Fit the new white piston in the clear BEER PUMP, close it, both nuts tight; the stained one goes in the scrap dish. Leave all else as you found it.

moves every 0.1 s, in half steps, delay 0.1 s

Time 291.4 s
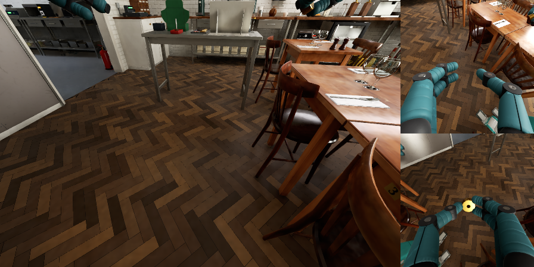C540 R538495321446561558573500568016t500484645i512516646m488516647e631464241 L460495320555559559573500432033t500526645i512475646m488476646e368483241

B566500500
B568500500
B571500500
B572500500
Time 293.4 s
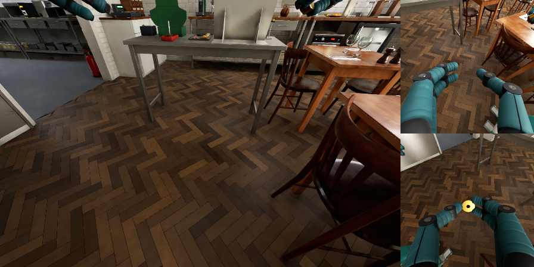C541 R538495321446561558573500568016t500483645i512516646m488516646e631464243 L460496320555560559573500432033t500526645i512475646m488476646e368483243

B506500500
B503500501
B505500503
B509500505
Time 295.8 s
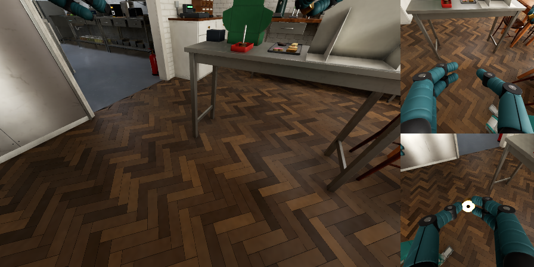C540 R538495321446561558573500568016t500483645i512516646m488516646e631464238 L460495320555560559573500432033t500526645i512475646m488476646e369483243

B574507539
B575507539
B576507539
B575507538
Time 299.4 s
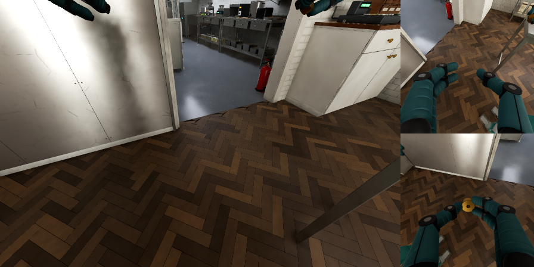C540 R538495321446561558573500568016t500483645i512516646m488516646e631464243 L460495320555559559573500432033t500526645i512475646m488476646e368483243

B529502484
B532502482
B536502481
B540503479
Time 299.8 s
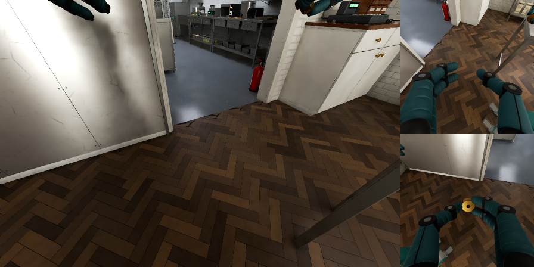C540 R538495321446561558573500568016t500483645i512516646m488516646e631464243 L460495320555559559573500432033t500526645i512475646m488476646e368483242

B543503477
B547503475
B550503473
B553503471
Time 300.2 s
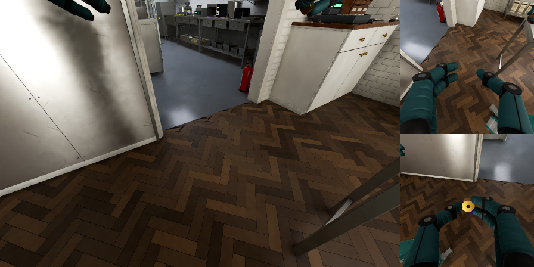C540 R538495321446561558573500568016t500483645i512516646m488516646e631464243 L460495320555559559573500432033t500526645i512475646m488476646e368483241

B555503470
B558503469
B561503467
B564503466
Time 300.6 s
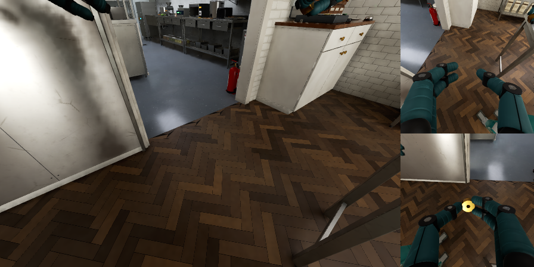C540 R538495321446561558573500568016t500483645i512516646m488516646e631464242 L460495320555559559573500432033t500526645i512475646m488476646e368483240

B566503465
B568503464
B569503462
B570503461
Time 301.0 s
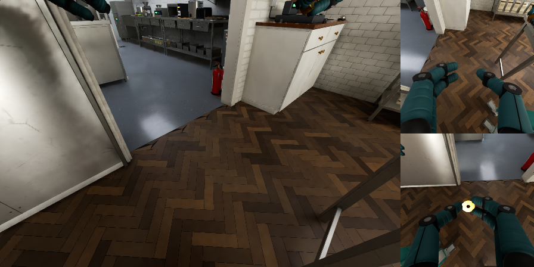C540 R538495321446561558573500568016t500483645i512516646m488516646e631464242 L460495320555560559573500432033t500526645i512475646m488476646e368483239

B572503461
B573504461
B575504460
B576503460
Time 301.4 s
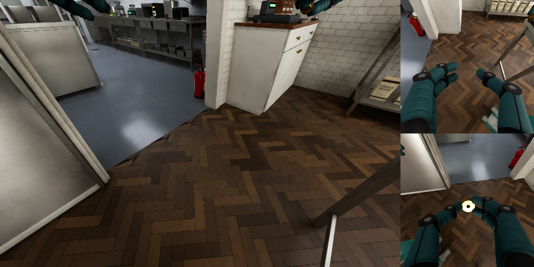C540 R538495321446561558573500568016t500483645i512516646m488516646e631464242 L460495320555560559573500432033t500526645i512475646m488476646e368483239

B576503459
B575503459
B575503459
B575504460
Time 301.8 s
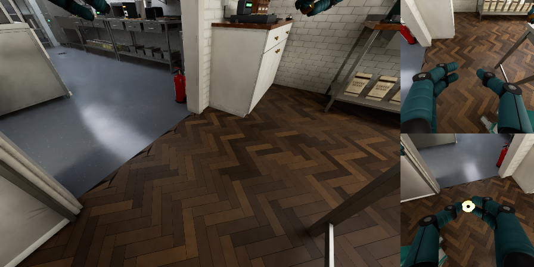C540 R538495321446561558573500568016t500483645i512516646m488516646e631464242 L460495320555560559573500432033t500526645i512475646m488476646e368483239

B575504460
B575503460
B574503460
B572503461
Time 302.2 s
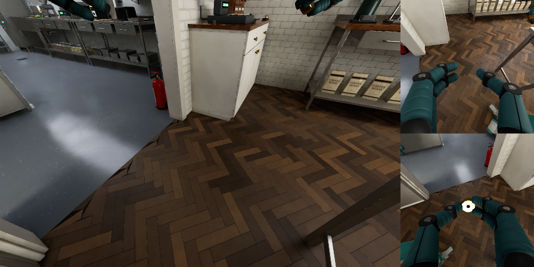C540 R538495321446561558573500568016t500483645i512516646m488516646e631464242 L460496320555560559573500432033t500526645i512475646m488476646e368483239

B571503462
B570504463
B568504463
B566503464
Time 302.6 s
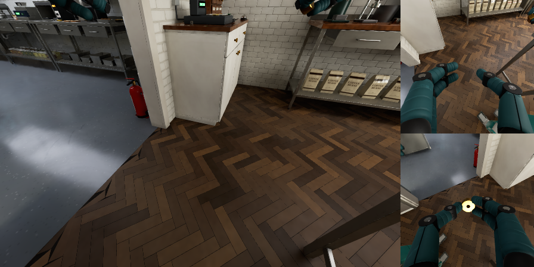C540 R538495321446561558573500568016t500483645i512516646m488516646e631464242 L460495320555560559573500432033t500526645i512475646m488476646e368483239

B563503466
B561503467
B559503468
B557503470
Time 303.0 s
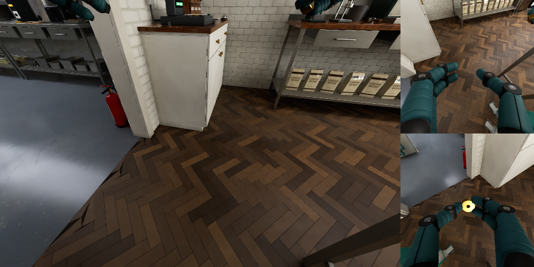C540 R538495321446561558573500568016t500483645i512516646m488516646e631464242 L460495320555560559573500432033t500526645i512475646m488476646e368483240

B553503472
B550503473
B547503474
B544503476
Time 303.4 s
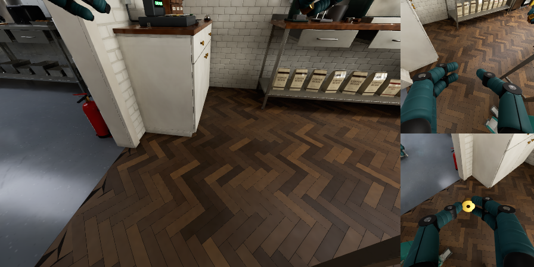C540 R538495321446561558573500568016t500483645i512516646m488516646e631464243 L460495320555560559573500432033t500526645i512475646m488476646e368483241

B540502478
B537502480
B533502482
B530502484
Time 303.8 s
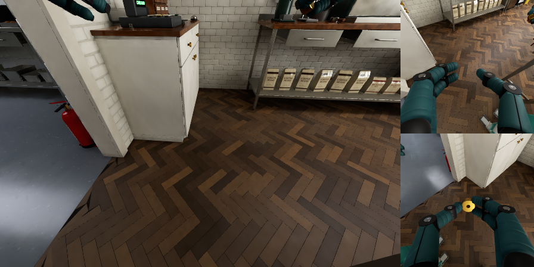C540 R538495321446561558573500568016t500483645i512516646m488516646e631464243 L460495320555560559573500432033t500526645i512475646m488476646e368483242

B526502486
B521502489
B517502491
B514501493
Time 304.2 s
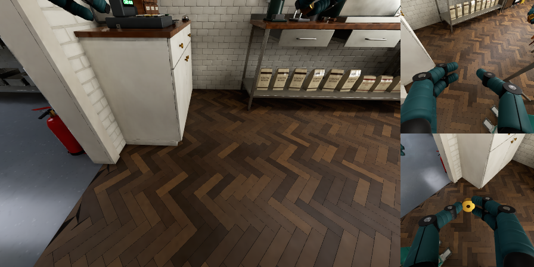C541 R538495321446561558573500568016t500483645i512516646m488516646e631464243 L460496320555560559573500432033t500526645i512475646m488476646e368483243

B510500495
B505500497
B502501498
B503501498
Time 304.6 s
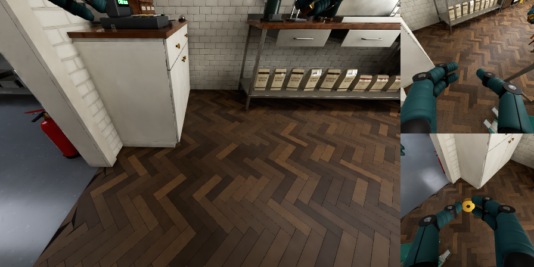C541 R538495321446561558573500568016t500483645i512516646m488516646e631464244 L460496320555560559573500432033t500526645i512475646m488476646e368483244

B507501495
B511502491
B516503488
B520503485
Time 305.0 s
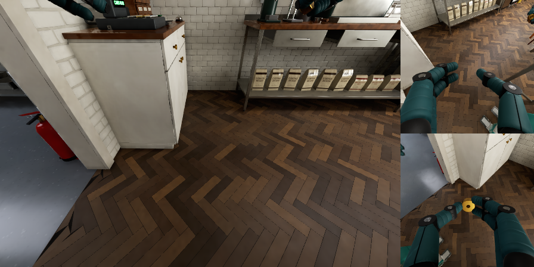C540 R538495321446561558573500568016t500483645i512516646m488516646e631464244 L460495320555560559573500432033t500526645i512475646m488476646e368483243

B523504482
B527505479
B531505476
B535505473
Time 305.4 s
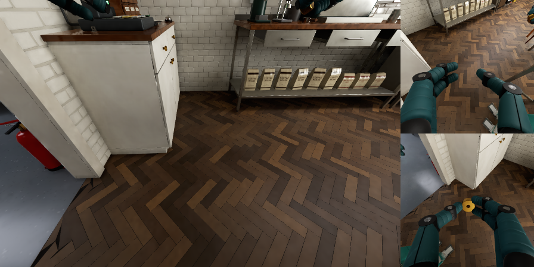C540 R538495321446561558573500568016t500483645i512516646m488516646e631464244 L460495320555559559573500432033t500526645i512475646m488476646e368483242

B539506470
B542507468
B545507465
B548507462
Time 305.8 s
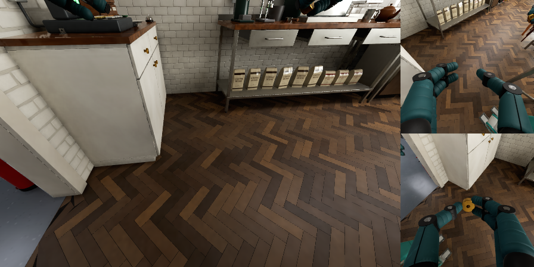C540 R538495321446561558573500568016t500483645i512516646m488516646e631464243 L460495320555560559573500432033t500526645i512475646m488476646e368483241

B551507460
B555508458
B558508456
B560509454
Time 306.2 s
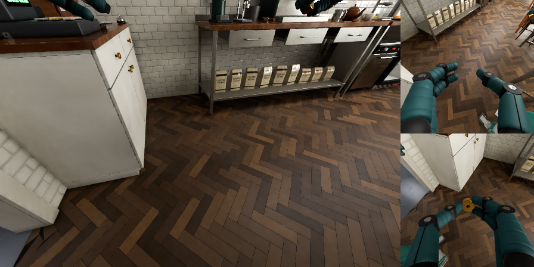C540 R538495321446561558573500568016t500483645i512516646m488516646e631464243 L460495320555560559573500432033t500526645i512475646m488476646e368483239

B562509452
B565509450
B567509449
B568509448
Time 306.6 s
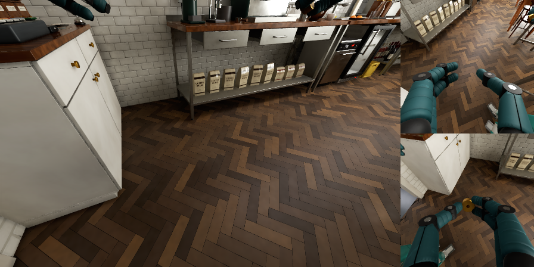C540 R538495321446561558573500568016t500483645i512516646m488516646e631464243 L460495320555560559573500432033t500526645i512475646m488476646e368483239

B570509446
B571509445
B572510444
B573510443
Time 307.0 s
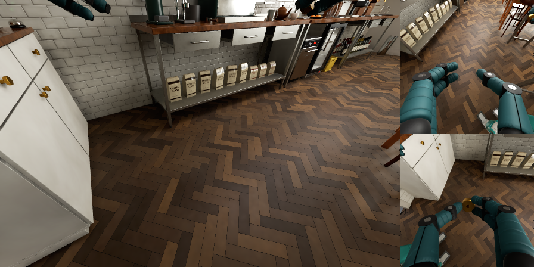C540 R538495321446561558573500568016t500483645i512516646m488516646e631464243 L460495320555560559573500432033t500526645i512475646m488476646e368483238

B575510442
B575510442
B575510442
B575510442
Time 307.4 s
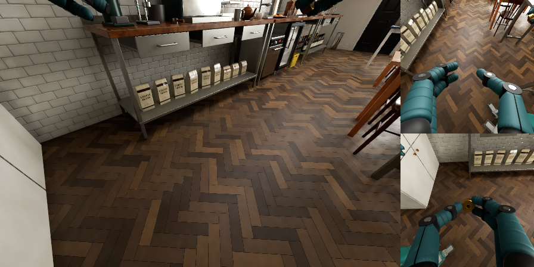C540 R538495321446561558573500568016t500483645i512516646m488516646e631464243 L460496320555560559573500432033t500526645i512475646m488476646e368483238

B574509443
B575509443
B574510443
B572510444
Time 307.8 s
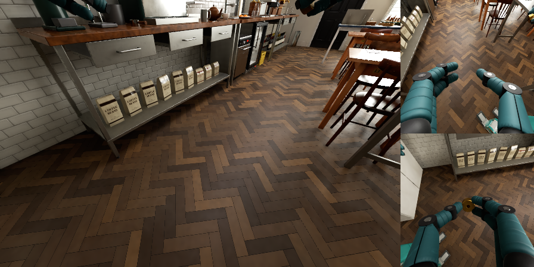C540 R538495321446561558573500568016t500483645i512516646m488516646e631464243 L460495320555560559573500432033t500526645i512475646m488476646e368483238

B572510445
B571509445
B569509447
B567509449
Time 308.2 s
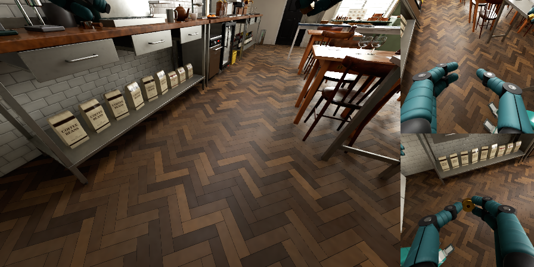C540 R538495321446561558573500568016t500483645i512516646m488516646e631464243 L460496320555560559573500432033t500526645i512475646m488476646e368483238

B565509450
B562509451
B560509453
B558508455
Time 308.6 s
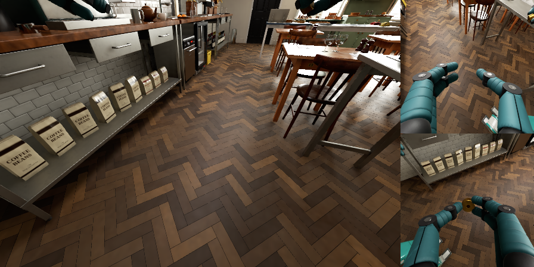C540 R538495321446561558573500568016t500483645i512516646m488516646e631464243 L460496320555560559573500432033t500526645i512475646m488476646e368483239

B555508457
B552508460
B549507462
B546507465
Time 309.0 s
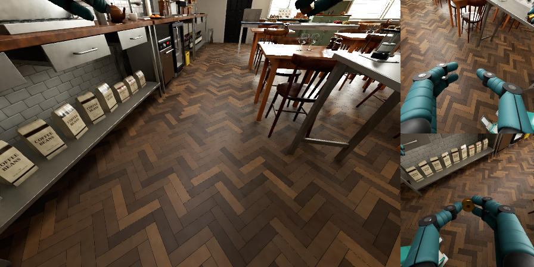C540 R538495321446561558573500568016t500483645i512516646m488516646e631464243 L460495320555560559573500432033t500526645i512475646m488476646e368483240

B543507467
B539506470
B535505473
B532505475
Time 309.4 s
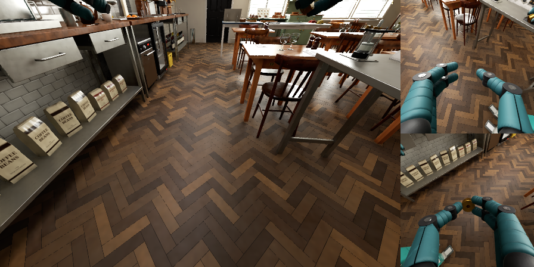C541 R538495321446561558573500568016t500483645i512516646m488516646e631464243 L460496320555560559573500432033t500526645i512475646m488476646e368483241

B528505478
B524504481
B520504485
B516503488
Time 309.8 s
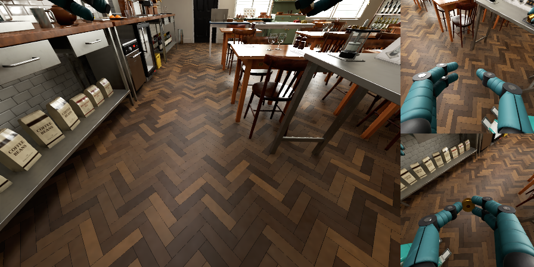C541 R538495321446561558573500568016t500483645i512516646m488516646e631464243 L460496320555560559573500432033t500526645i512475646m488476646e368483243

B512502491
B508501493
hold
B502501498
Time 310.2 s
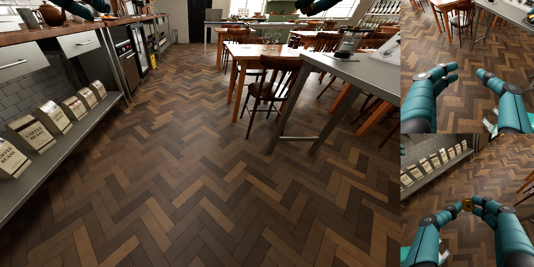C541 R538495321446561558573500568016t500483645i512516646m488516646e631464244 L460496320555560559573500432033t500526645i512475646m488476646e368483244

B506503497
B513505493
B519508489
B525510485
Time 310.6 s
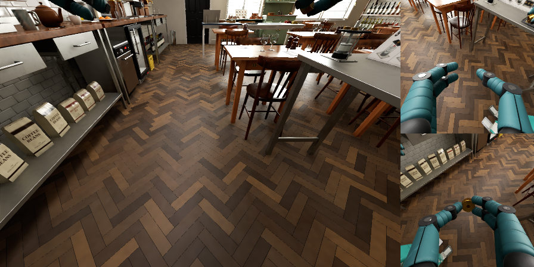C540 R538495321446561558573500568016t500483645i512516646m488516646e631464244 L460495320555559559573500432033t500526645i512475646m488476646e369483244

B530512482
B535514479
B540516476
B545517473
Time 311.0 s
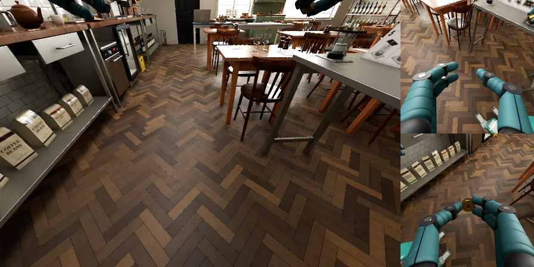C540 R538495321446561558573500568016t500483645i512516646m488516646e631464243 L460495320555559559573500432033t500526645i512475646m488476646e369483242

B550519470
B553520468
B556522466
B560523464
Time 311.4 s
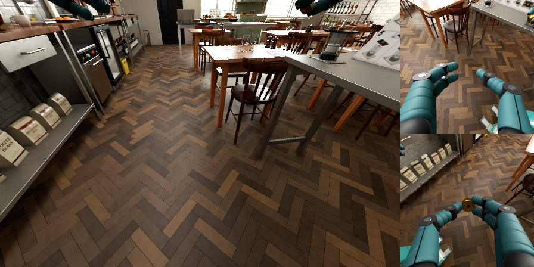C540 R538495321446561558573500568016t500483645i512516646m488516646e632464243 L460495320555560559573500432033t500526645i512475646m488476646e369483240

B563524463
B565524462
B566525460
B568525459
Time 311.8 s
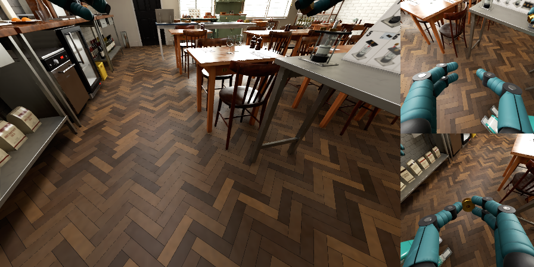C540 R538495321446561558573500568016t500483645i512516646m488516646e632464242 L460496320555560559573500432033t500526645i512475646m488476646e369483239

B569526459
B569526459
B568525459
B567525460
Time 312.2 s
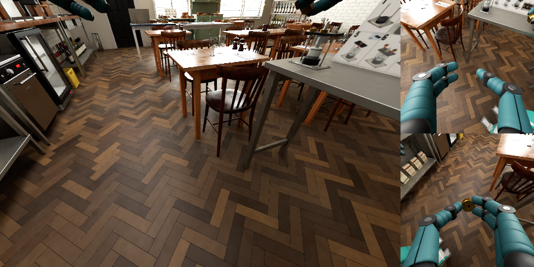C540 R538495321446561558573500568016t500483645i512516646m488516646e632464242 L460496320555560559573500432033t500526645i512475646m488476646e370483239

B565525461
B563524462
B560523464
B558522466
